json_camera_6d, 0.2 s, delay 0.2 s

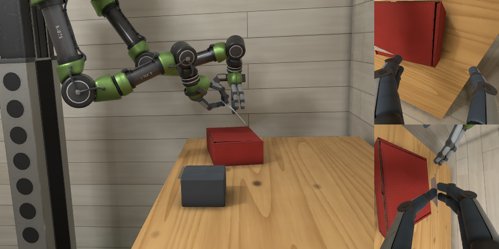R 123 -81 1439, 76 37 53, 51 -85 -14, 0, tips 0 -6 145, 12 8 146, -12 7 147. L 194 -65 1613, 5 99 -8, -3 9 100, 126, tips 0 75 145, 12 -74 147, -12 -74 146. Base. Camera 1187, -4 -98 -19
{"right": {"position": [0.123, -0.081, 1.439], "rotation": [-0.403, -0.376, 0.835, 0.507, -0.851, -0.139], "gripper": 0.000, "thumb": [0.000, -0.006, 0.145], "index": [0.012, 0.008, 0.146], "middle": [-0.012, 0.007, 0.147]}, "left": {"position": [0.194, -0.065, 1.613], "rotation": [-0.998, 0.052, -0.036, -0.032, 0.087, 0.996], "gripper": 0.126, "thumb": [0.000, 0.075, 0.145], "index": [0.012, -0.074, 0.147], "middle": [-0.012, -0.074, 0.146]}, "base": [0.000, 0.000, 0.000]}

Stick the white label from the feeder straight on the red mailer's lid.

{"right": {"position": [0.144, -0.051, 1.449], "rotation": [-0.401, -0.358, 0.843, 0.509, -0.852, -0.119], "gripper": 0.000, "thumb": [0.000, -0.002, 0.143], "index": [0.012, 0.005, 0.145], "middle": [-0.012, 0.003, 0.145]}, "left": {"position": [0.194, -0.065, 1.614], "rotation": [-0.998, 0.051, -0.037, -0.032, 0.087, 0.996], "gripper": 0.126, "thumb": [0.000, 0.075, 0.145], "index": [0.012, -0.074, 0.147], "middle": [-0.012, -0.074, 0.146]}, "base": [0.000, 0.000, 0.000]}
